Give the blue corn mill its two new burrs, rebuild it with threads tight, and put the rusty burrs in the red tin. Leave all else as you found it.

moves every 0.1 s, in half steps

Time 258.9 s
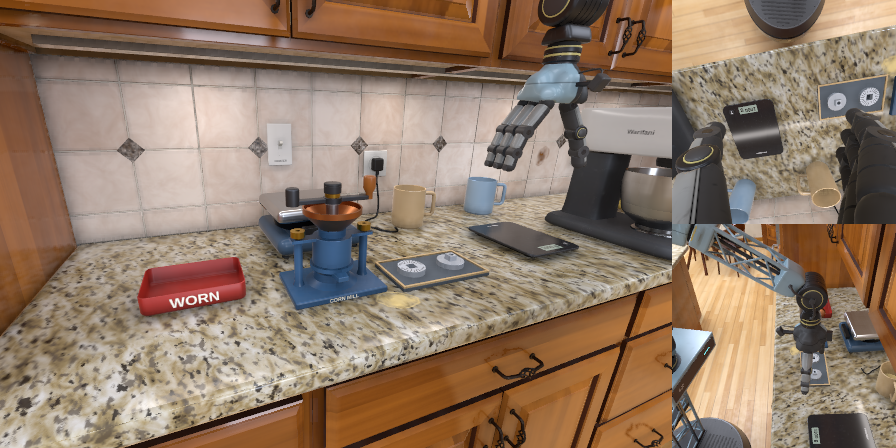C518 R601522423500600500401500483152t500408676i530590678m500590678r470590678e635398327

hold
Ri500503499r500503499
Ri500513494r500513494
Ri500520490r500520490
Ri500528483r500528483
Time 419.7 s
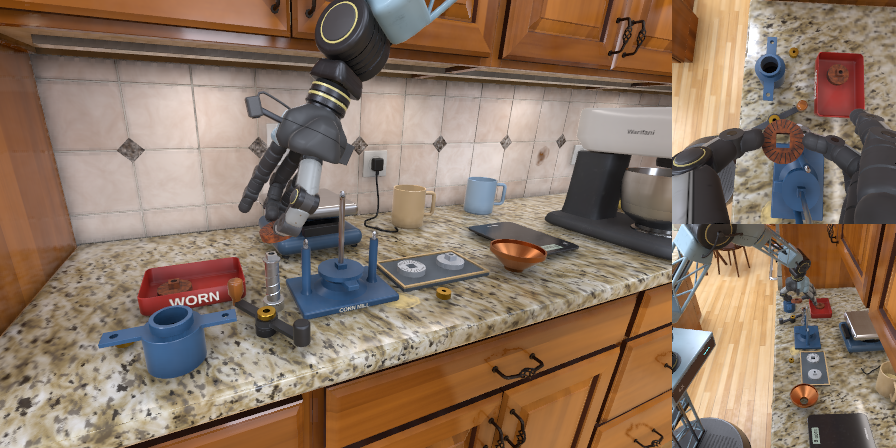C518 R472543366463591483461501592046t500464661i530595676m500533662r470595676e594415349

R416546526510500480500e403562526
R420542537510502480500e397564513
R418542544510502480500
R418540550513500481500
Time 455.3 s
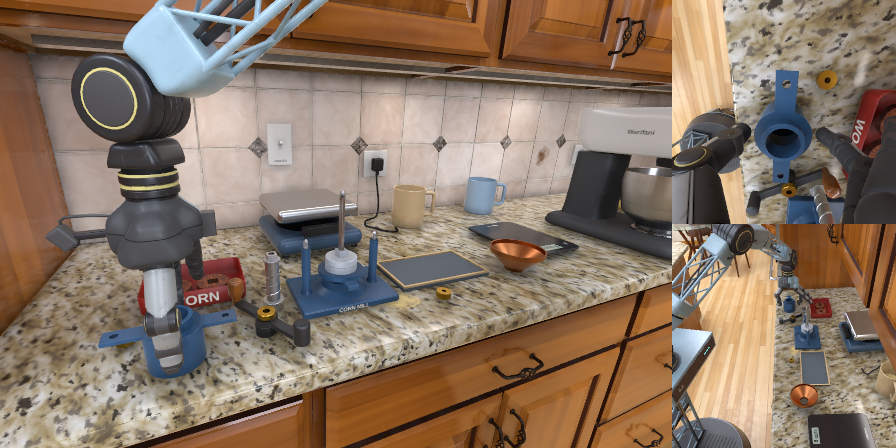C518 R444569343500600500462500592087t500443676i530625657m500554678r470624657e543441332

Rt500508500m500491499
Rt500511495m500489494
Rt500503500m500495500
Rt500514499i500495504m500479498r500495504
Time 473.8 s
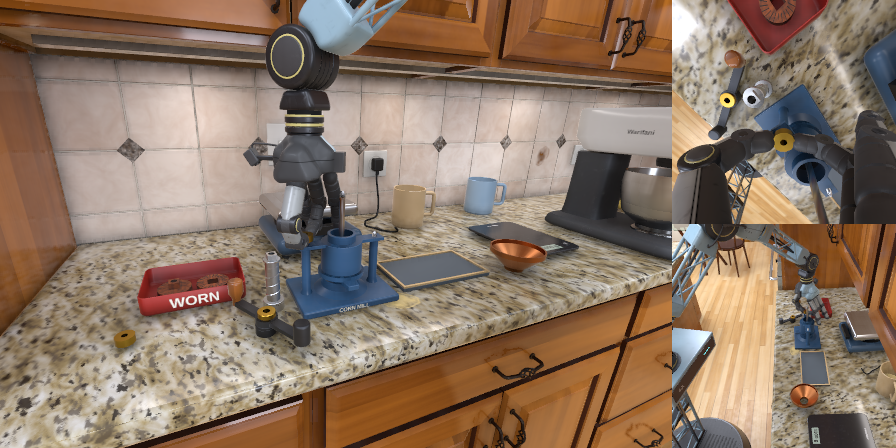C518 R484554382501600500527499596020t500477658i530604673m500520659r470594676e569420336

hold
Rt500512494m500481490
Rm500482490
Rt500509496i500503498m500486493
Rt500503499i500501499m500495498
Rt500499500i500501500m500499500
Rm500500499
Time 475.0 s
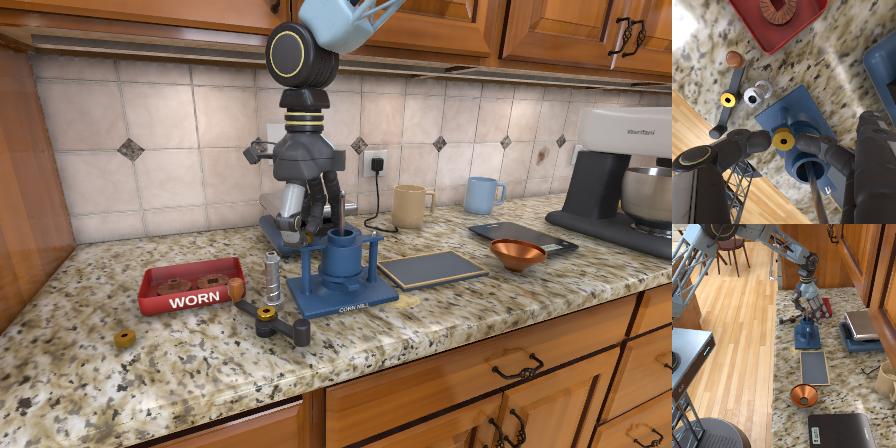C518 R484553382500600501527499596031t500471658i530606672m500525659r470600673e569420336

Rt500495500i500515489m500506501r500518490
Rt500498500i500512491r500514491
Ri500506495r500512491
Ri500506495
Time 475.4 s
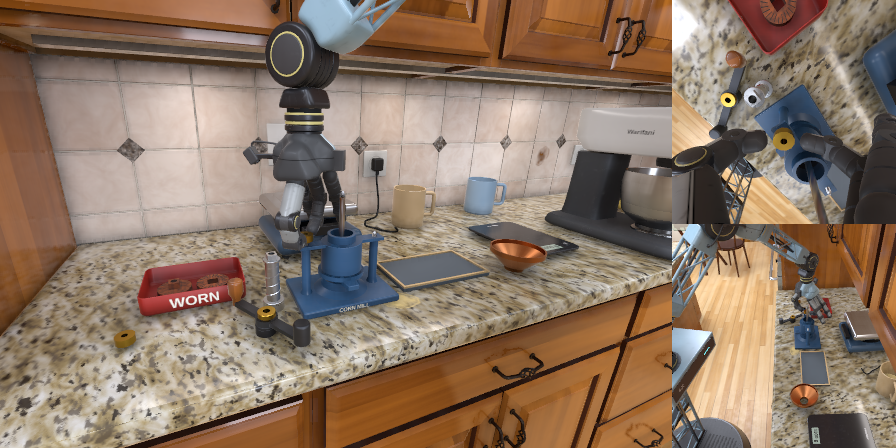C518 R484553382500600501527499596039t500468658i530618663m500530660r470620661e569420336

Ri500507494r500507495
hold
R500496500
R500492500
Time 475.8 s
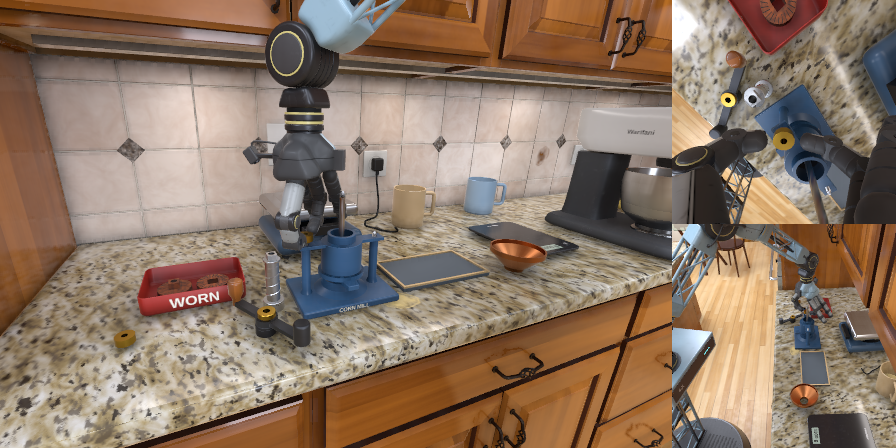C518 R484553382500600501527499596039t500468658i530624658m500530660r470623658e569420336

R500486500r500501499
R500480500r500502498
R500474500
R502472499
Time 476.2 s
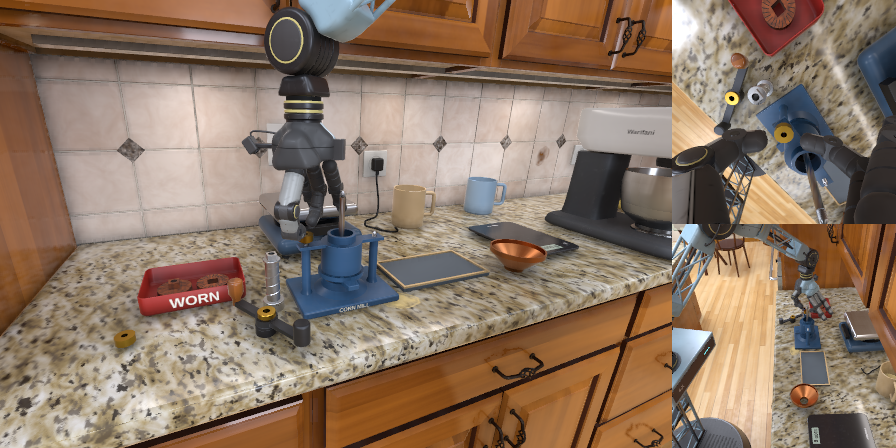C518 R484548382500600501527499596039t500468658i530624657m500530660r470623659e570419335

R502480499
hold
hold
hold
R490492495500496500500
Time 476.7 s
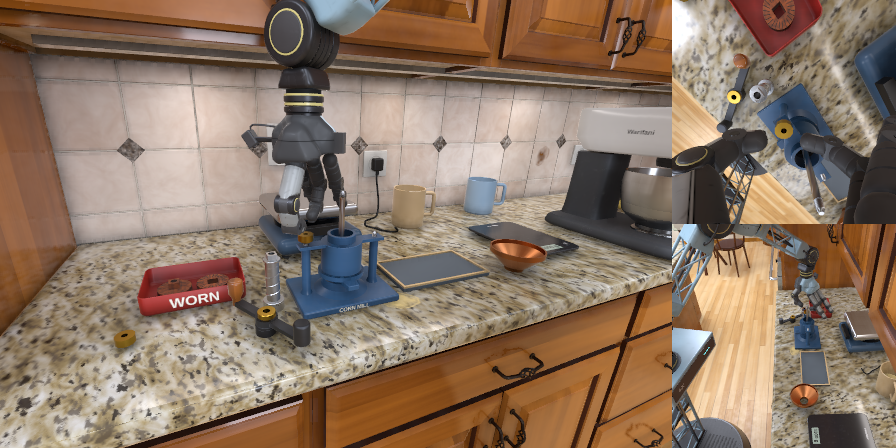C518 R484546382500600501527499596039t500468658i530624657m500530660r470623659e571418334

R472488486500488500500
R449492475500476500500
R429502464500464500500
R408514452500450500500
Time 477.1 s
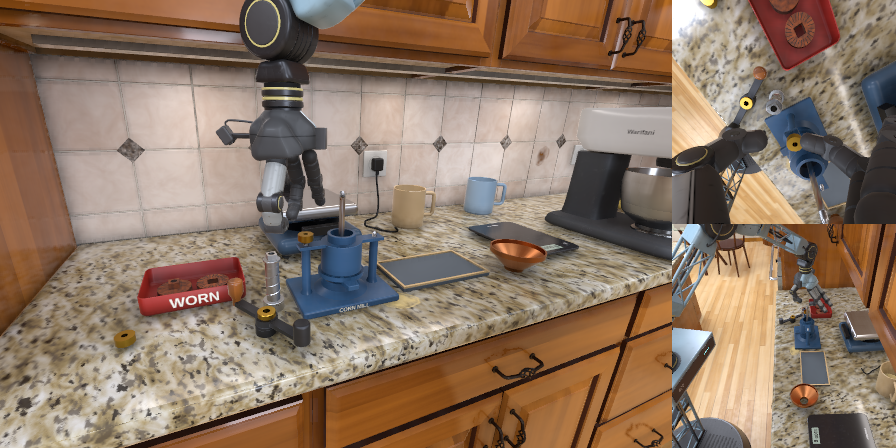C518 R475545377500600500511500599039t500468658i530624657m500530660r470623659e567421334

R396522446500438500500
R396528446500432500500
R399532449501430502500e441564518
R403534450501430502500
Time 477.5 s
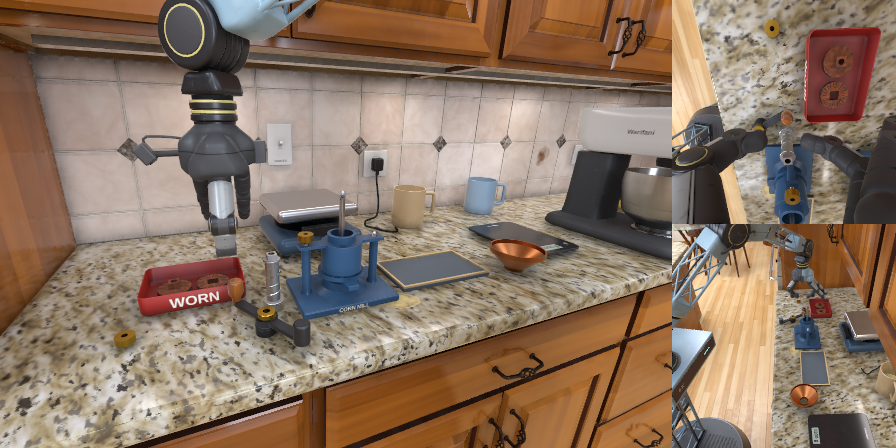C518 R453551366501600500463500593039t500468658i530624657m500530660r470623659e554433337

R403540450501430502500
R403548450500430500500
R406554451500434500500
R416562456499442503500
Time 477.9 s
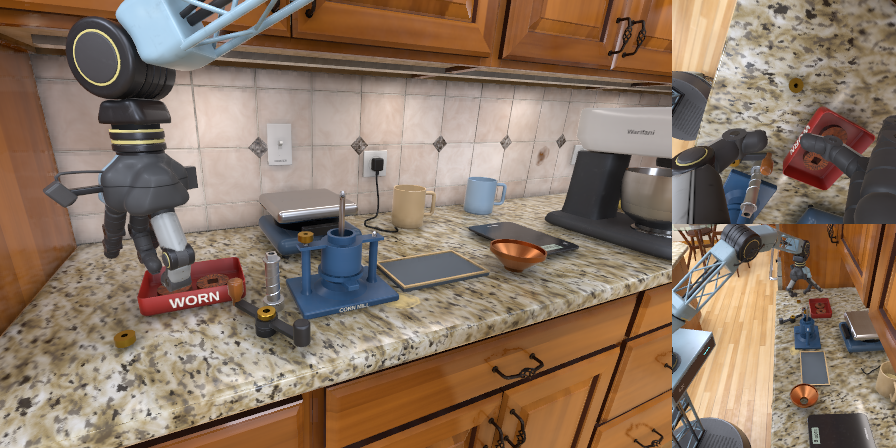C518 R435559357501600500426501568039t500468658i530624657m500530660r470623659e539451337

R431564464499452503500
R457556478501466502500
R477544489501480502500
R492524496501492504500
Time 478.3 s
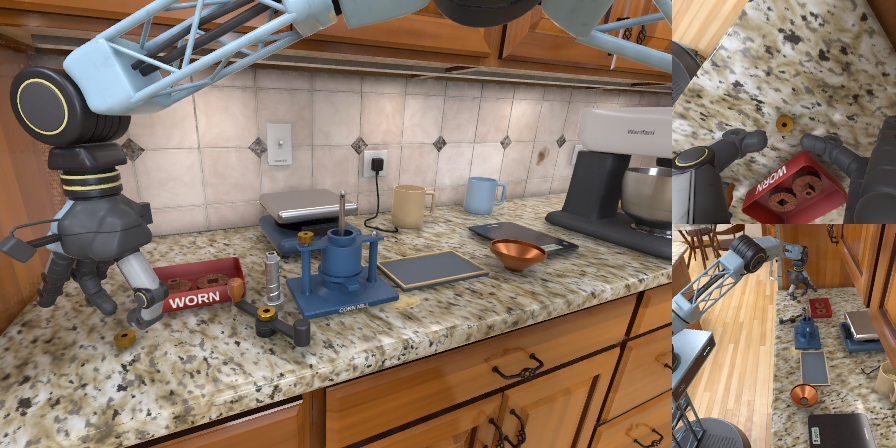C518 R422572350501600500408501540039t500468658i530624657m500530660r470623659e530464336

R499508498
R502500499501500502500
hold
R500502500
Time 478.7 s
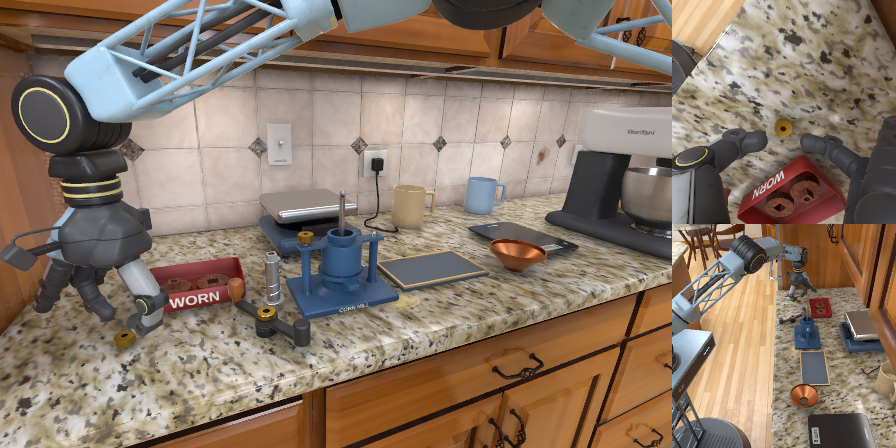C518 R422573350500600500408500539039t500468658i530624657m500530660r470623659e530464336

R500514500
R500528500
R502536499
R502530499
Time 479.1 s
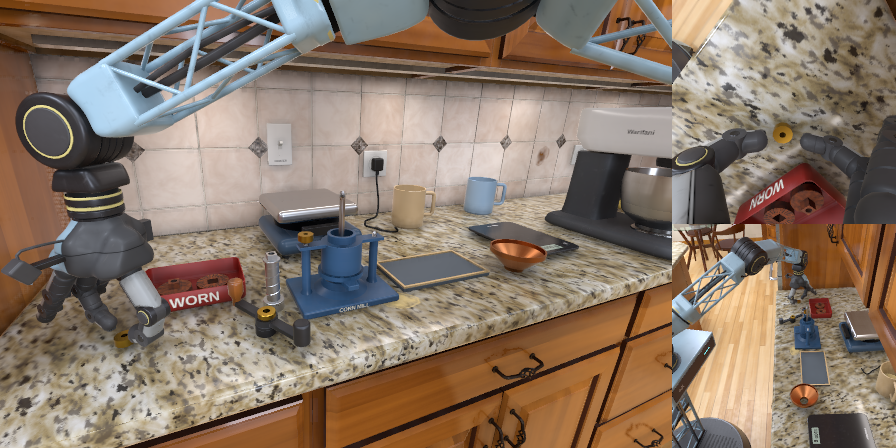C518 R422578350500600500408500539039t500468658i530624657m500530660r470623659e529467336

R502520499
R500512500
R500506500
R500502500
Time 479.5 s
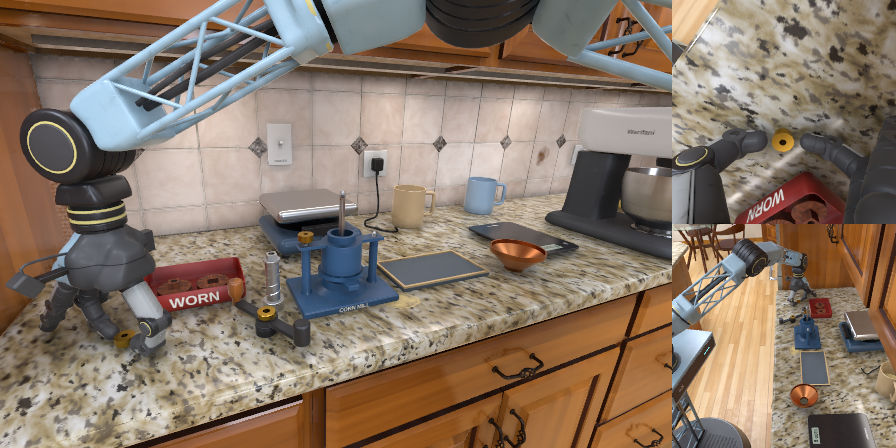C518 R422581350500600500408500539039t500468658i530624657m500530660r470623659e528468336

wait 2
Rt500504500m500497500r500502498
Rt500507500m500493500
Rt500510500m500490500
Rt500501500m500499500
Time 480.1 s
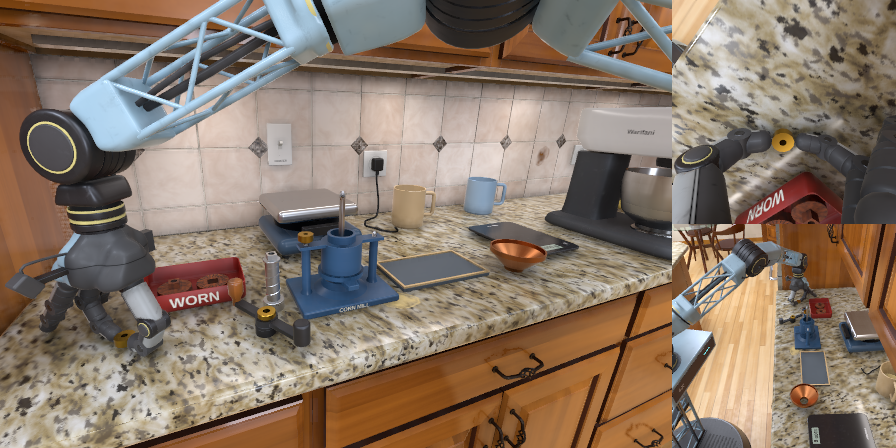C518 R422581350500600500408500539025t500474658i530624657m500523660r470622660e528468336

Rt500502499i500498502m500496498r500500499
Rt500504498i500493506m500493496r500496503
R502498499i500490508m500492496r500493506
R502494499t500505498i500491507m500493497r500492506
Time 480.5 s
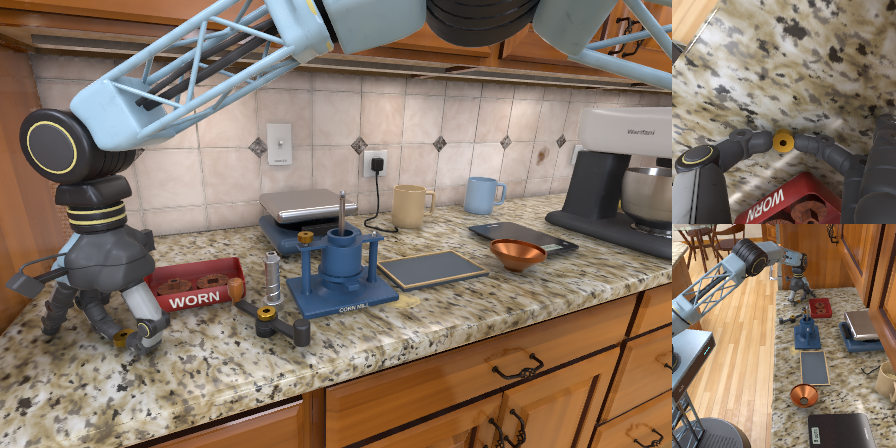C518 R422581350499600500408499539022t500475657i530618663m500521658r470617664e528468336

R503486501t500505498i500492506m500493498r500492506
R501476502i500492506r500493505
R505464503t500505498i500492505r500493505
R512454504t500506498i500493505m500492497r500494504
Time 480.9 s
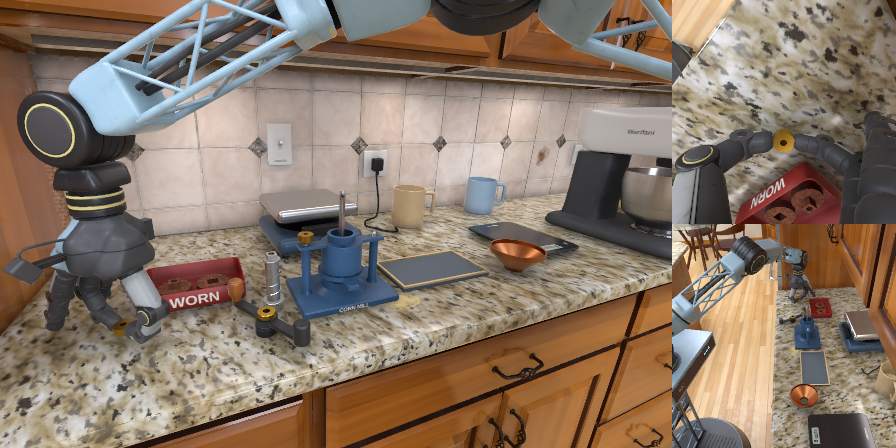C518 R422576350500600500408500539021t500476657i530608670m500521659r470609670e529466336

R527444512i500495503r500496502e528458514
R545436521i500495503r500499501
R558428529499502498500i500499500r500498501
R568426532499504498500i500498501r500497502
